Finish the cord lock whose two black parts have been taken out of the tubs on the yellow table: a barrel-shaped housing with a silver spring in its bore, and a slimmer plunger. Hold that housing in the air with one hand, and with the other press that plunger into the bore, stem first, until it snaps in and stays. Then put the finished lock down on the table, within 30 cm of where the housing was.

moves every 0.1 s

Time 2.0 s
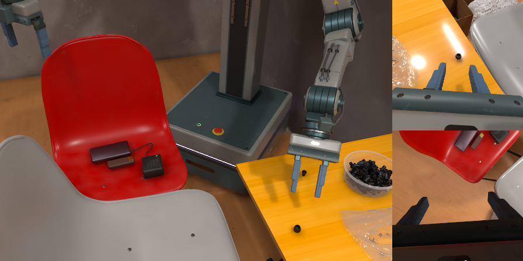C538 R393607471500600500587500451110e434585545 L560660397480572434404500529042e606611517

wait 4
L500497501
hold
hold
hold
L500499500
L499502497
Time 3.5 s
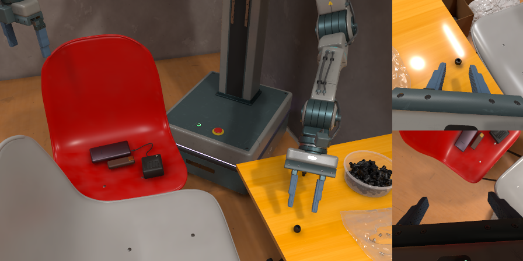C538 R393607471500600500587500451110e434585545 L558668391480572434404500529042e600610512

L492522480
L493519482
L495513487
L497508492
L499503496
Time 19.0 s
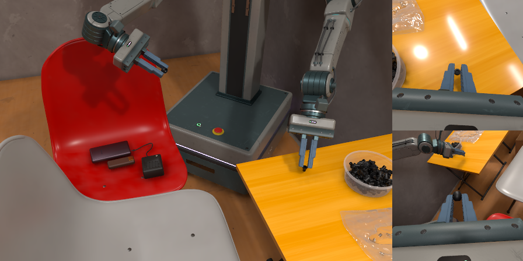C538 R477628480584546471451540422015e471593577 L569668429484574435403499523011e611594542

L469463515508501508500
L457465521511501512500
L448467525513502515500
L442469529514502516500
L440468529515502516500
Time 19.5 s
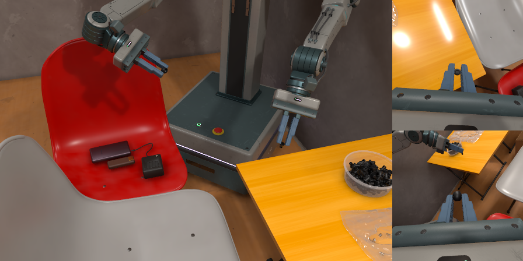C538 R477628480584546471451540422015e471593577 L554656436472579445404482523011e610594545

L440468530515502516500
L439468530516502517500
L440468530516502517500
L440468530516502517500
L440467529515502517500
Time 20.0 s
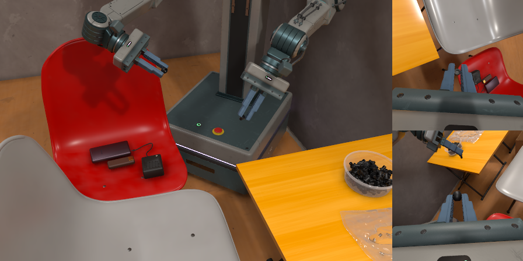C538 R477628480584546471451540422015e471593577 L526642449450580465413453517011e600597546

L440467530515502517500
L440467529516502517500
L440466529516502517500
L441467529515502516500
L442468529514502515500
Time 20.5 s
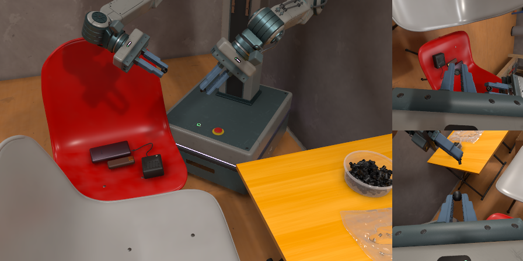C538 R477628480584546471451540422015e471593577 L501628461431571483428431506011e584600548

L448474528513501513500
L455481527510501511500
L465491523507501508500
L475499519
L484502514
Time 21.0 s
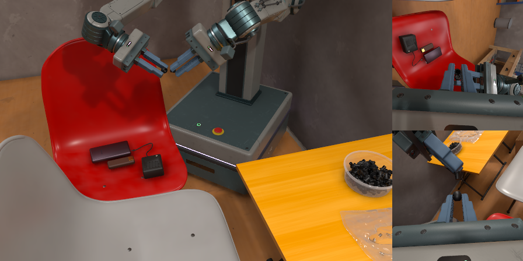C538 R477628480584546471451540422015e471593577 L483622471421561493439421497011e570600553

L491503509501500501500
hold
hold
L500499502
hold
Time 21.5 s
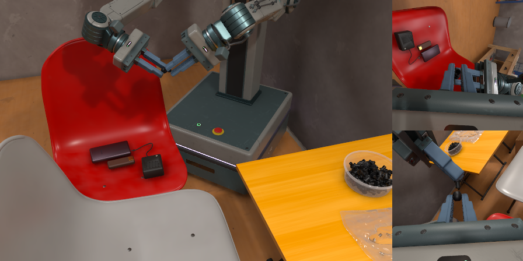C538 R477628480584546471451540422015e471593577 L480623473421561494439420497011e568600555

L500499501
hold
L500499501
L501499502
L501499503
L500499503
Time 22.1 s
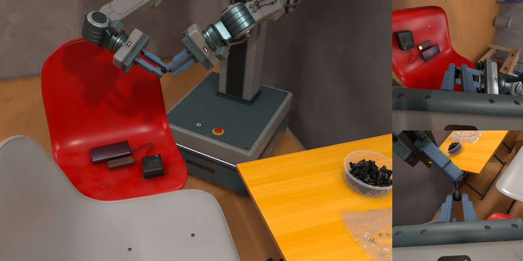C538 R477628480584546471451540422015e471593577 L481623473421561494439420497011e568600555

L499499503
L498500503
hold
L498501502
L499500502
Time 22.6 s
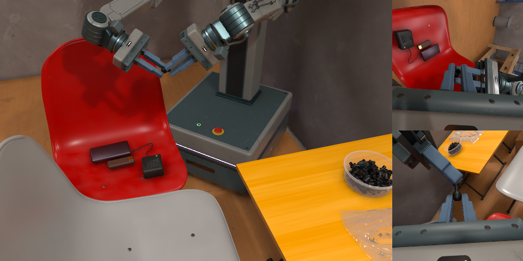C538 R477628480584546471451540422015e471593577 L480623474421561494440420497011e567600556

L498500503
hold
hold
hold
hold
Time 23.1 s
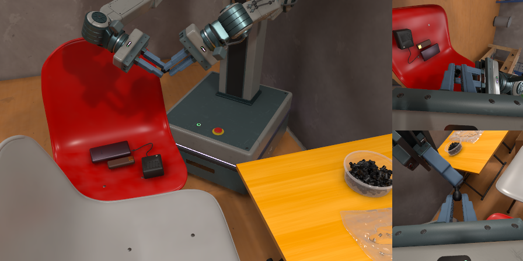C538 R477628480584546471451540422015e471593577 L479624475421561494439420497011e566599557

L499500502
L498501503
L497502504
L497502505
L496502505
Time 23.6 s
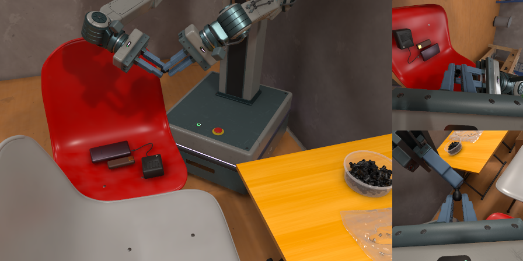C538 R477628480584547471451540422015e470593577 L479624475421561494439421497011e566599558

L496502506
L496502506
L496502506
hold
hold
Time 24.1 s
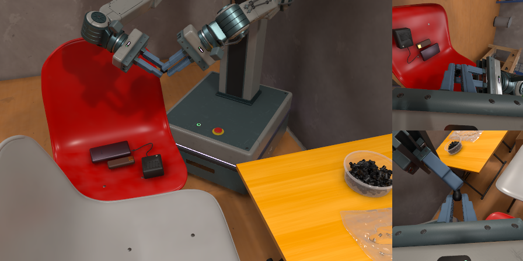C538 R476628481584547472451540422015e470593577 L478625476421561493439421497011e565599559

L500499500
L503497498
L505496496
L505495495
L504496496
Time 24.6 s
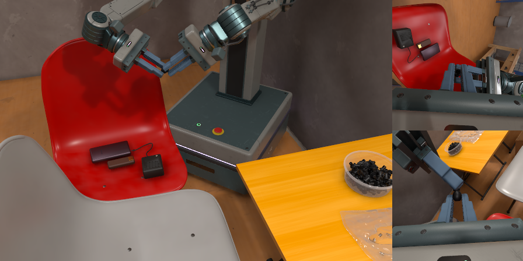C538 R477628480584547471451540422015e471593577 L479624475421561494439420497011e566599558

hold
hold
hold
L500499501
L499500502
L497501504
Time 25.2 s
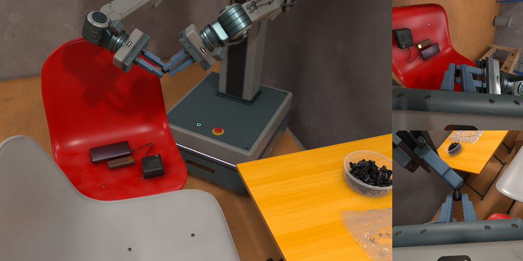C538 R477627480584546471451540422015e471593577 L479624475421561494440420497011e566599557

R499499501500500500525 L497501504
hold
hold
hold
L500499501
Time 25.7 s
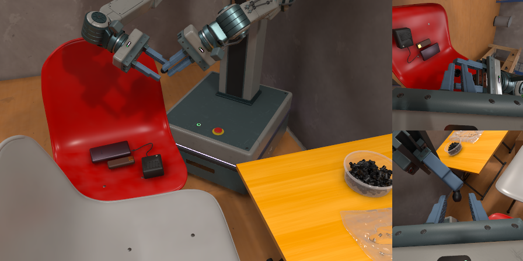C538 R477628480584546471451540422040e470593577 L478625476421561494439421497011e565599558

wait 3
L503497498
L507495494
L514493488499500499500
L522494483497500497500
L533501478494500494500
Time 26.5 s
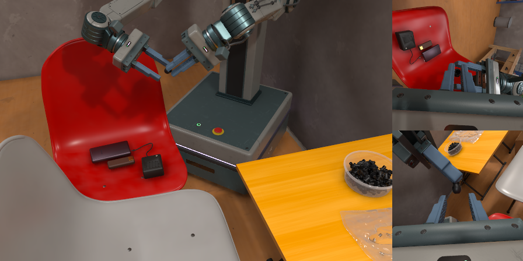C538 R477628480584546471451540422040e470593577 L482623473421562493438421498011e569600555

L542508475492499492500
L549517473489499489500
L554523472487499487500
L557527471486499485500
L558529471485498484500
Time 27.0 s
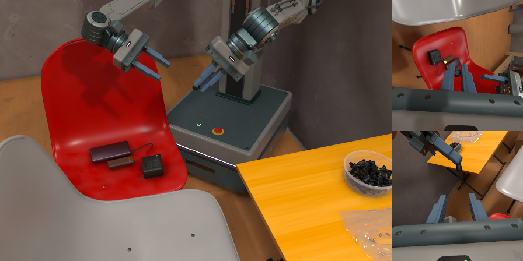C538 R477628480584546471451540422040e470593577 L502631462432571483427432508011e585600549

L558528471485498484500
L558528472485498484500
L558528472485498484500
L558528471485498484500
L559528471485498484500
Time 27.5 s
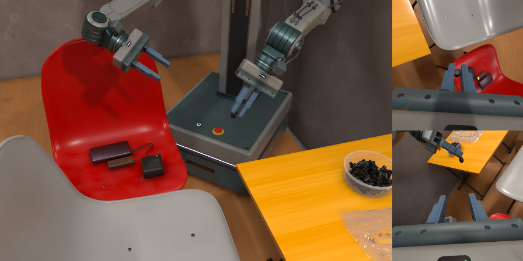C538 R477628480584546471451540422040e470593577 L524642451449579467414451517011e600597547

L559527472485499484500
L559526472485499484500
L558526471485498484500
L558526472485498484500
L556526472485498484500
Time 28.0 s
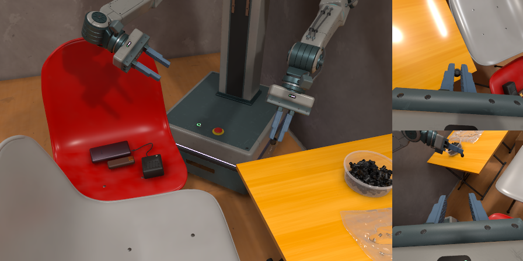C538 R477628480584546471451540422040e470593577 L549654439468580449406477523011e610594545

L551526475487499486500
L543526479489499488500
L531526486492499491500
L520525491494499494500
L510522496
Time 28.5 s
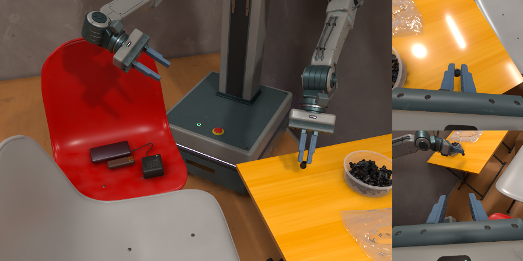C538 R477628480584546471451540422040e470593577 L569667429483575436403499524011e612593542

L504517499
L500511501
L499506501
hold
hold
